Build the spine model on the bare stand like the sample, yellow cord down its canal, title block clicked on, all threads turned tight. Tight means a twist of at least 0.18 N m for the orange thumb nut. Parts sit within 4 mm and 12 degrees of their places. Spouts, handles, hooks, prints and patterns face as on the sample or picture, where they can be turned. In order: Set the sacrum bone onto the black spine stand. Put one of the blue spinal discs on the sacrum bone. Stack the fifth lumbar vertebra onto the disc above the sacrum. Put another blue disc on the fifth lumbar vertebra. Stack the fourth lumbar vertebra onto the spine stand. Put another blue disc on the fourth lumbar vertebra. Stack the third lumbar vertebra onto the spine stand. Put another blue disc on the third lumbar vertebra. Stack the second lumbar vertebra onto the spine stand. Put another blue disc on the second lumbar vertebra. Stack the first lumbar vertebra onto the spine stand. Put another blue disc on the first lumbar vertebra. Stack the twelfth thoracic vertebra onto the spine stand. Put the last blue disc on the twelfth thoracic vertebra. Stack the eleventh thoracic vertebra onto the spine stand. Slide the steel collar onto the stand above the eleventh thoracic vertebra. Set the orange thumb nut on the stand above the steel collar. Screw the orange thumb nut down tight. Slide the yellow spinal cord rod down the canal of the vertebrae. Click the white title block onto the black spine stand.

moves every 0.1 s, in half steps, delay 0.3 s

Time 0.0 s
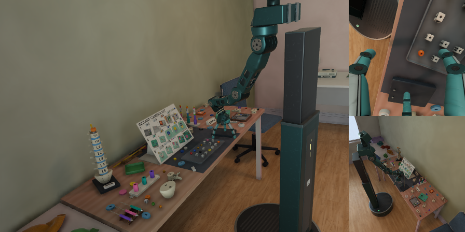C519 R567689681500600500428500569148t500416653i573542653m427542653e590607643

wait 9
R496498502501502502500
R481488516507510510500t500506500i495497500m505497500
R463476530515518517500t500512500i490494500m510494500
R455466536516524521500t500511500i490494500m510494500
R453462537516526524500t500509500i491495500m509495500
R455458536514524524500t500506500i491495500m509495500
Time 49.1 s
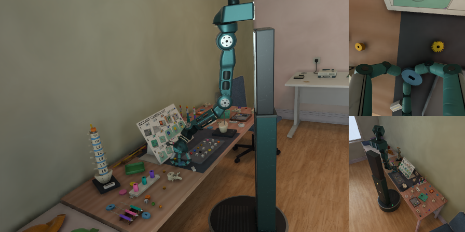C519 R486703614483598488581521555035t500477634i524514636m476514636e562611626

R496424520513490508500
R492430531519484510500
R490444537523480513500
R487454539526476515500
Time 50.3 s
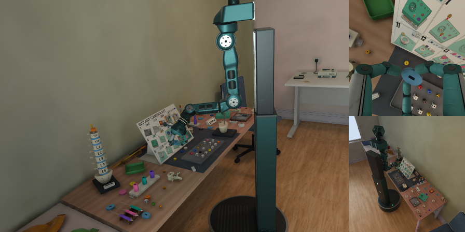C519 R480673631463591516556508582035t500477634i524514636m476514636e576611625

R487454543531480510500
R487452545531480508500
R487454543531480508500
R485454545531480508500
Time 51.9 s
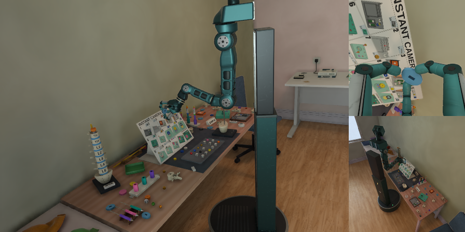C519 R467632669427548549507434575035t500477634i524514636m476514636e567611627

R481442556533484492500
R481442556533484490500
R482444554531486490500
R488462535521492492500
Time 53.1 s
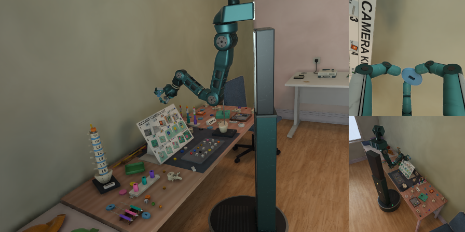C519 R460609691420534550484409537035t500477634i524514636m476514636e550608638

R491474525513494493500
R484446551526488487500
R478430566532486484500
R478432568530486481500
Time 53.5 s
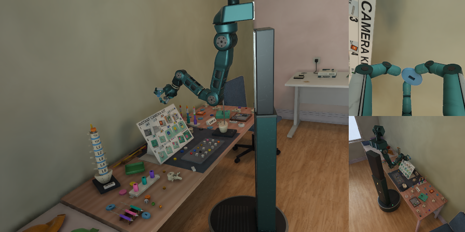C519 R460609691420534550485409538035t500477634i524514636m476514636e550608638

R482434568529486479500
R492442568529488477500
R511462562527488475500
R526482557525488473500
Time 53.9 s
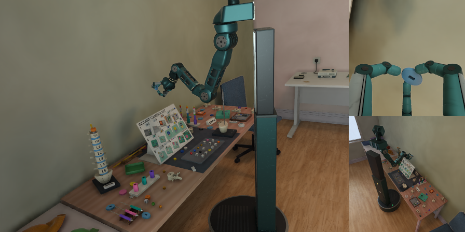C519 R456597702419533549472406517035t500477634i524514636m477514636e539603647

R538498555524488471500
R546508554522490470500
R553512550520490470500
R555512547518488468500
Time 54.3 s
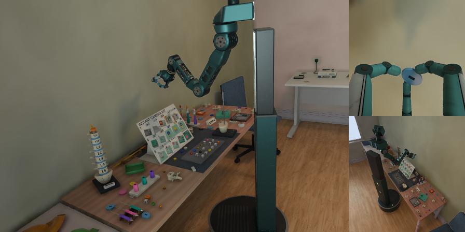C519 R457589716421538548455411495035t500477634i524514636m477514636e532596657

R557514545516488466500
R561516543514490465500
R566516542510490465500
R568516540508490465500
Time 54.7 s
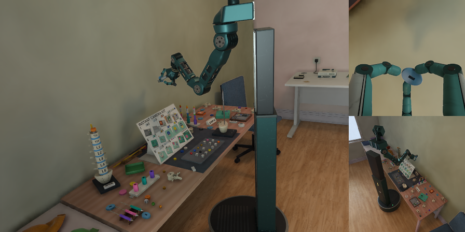C519 R468591726426548547438425479035t500477634i524514636m477514636e534595661

R572514537506490462500
R575516533504492462500
R577514529502492462500
R579514527500492462500
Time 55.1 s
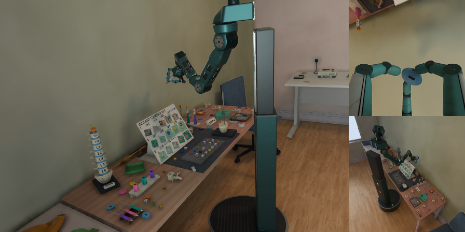C519 R482595735436561546423444468035t500477634i524514636m477514636e536594665

R584512524498492462500
R586512520496492461500
R587510516492492463500
R589508512490494463500
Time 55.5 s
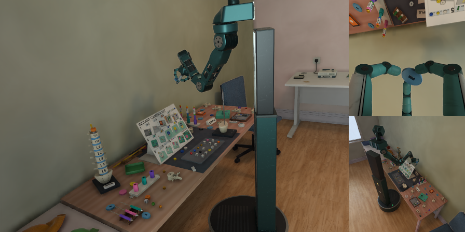C519 R498598741452576544414467462035t500477634i524514636m477514636e539593669

R590504508488494462500
R590502504488494464500
R591500500486496466500
R593500497484496466500
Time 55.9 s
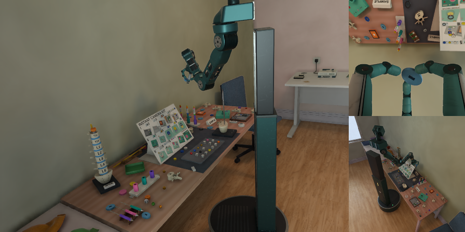C519 R517601745471588538410489458035t500477634i524514636m477514636e542592673

R591496492480496465500
R590494490480496465500
R584492488479498469500
R574490486481498474500
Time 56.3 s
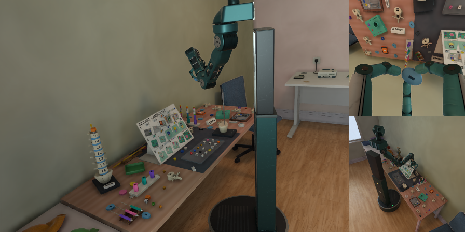C519 R537601745493596527411507454035t500477634i524514636m477514636e546591676

R546492489486500484500
R519498494495500493500
R502500498
hold
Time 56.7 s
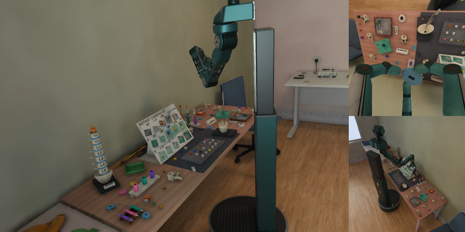C519 R555600742514598513415519451035t500477634i524514636m477514636e549590679

hold
R498500500
hold
R498500500
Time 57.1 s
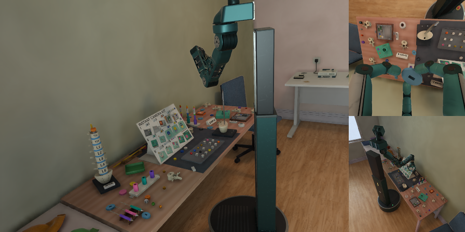C519 R557599741517598511416520450035t500477634i524514636m477514636e550589679

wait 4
R500500500
hold
Rt500491505
Ri496497498m505497498
Rt500491505
Rt500490505
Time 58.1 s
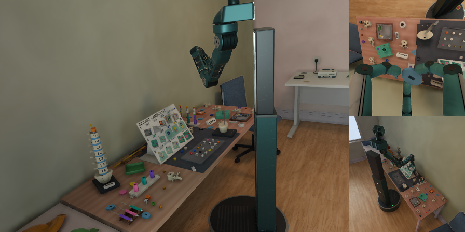C519 R557599741517598511416520450035t500477634i524514636m477514636e549589679

Rt500490504
Rt500490504
Rt500490503m504498498
Rt500491503
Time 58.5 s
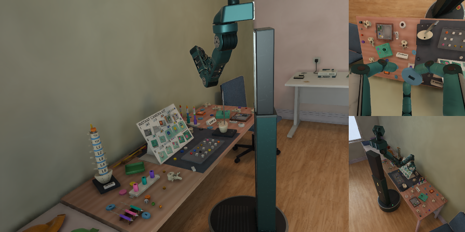C519 R557599741517598511416520450042t500467640i524514636m476514636e549589679

hold
hold
hold
hold
